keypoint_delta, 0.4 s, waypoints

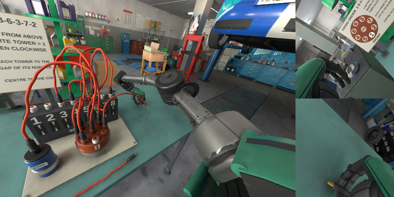R -5 402 576, 15 98 -10, 90 -9 43, 10, tips 15 34 124, 23 60 125, 6 59 125, -10 40 58, -21 39 53. L -487 59 -171, -47 87 18, 43 40 -81, 24, tips 15 -27 124, 23 -66 125, 7 -67 125, -10 -41 66, -22 -39 60. Base. Head -41 22. Camera 1232, 8 52 85, 99 -15 0

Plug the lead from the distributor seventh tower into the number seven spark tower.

R526430475439495506424506489t502524491i498489496m500488494r499502498l500502498 L500500499503501497499497504t500500500i500501500m500499500r500500499l500500500 B500500500
